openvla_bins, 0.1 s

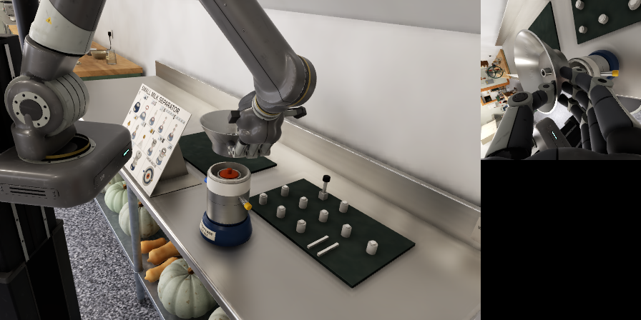R 8 -47 836, -24 32 92, 15 95 -29, 0, tips 0 -12 175, 30 6 177, 0 10 177, -30 5 177. Base. Camera 620, 6 -90 -44

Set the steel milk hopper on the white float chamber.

127 133 118 128 128 128 0 128 128 128 128 128 128 128 127 127 128 128 128 128 128 128
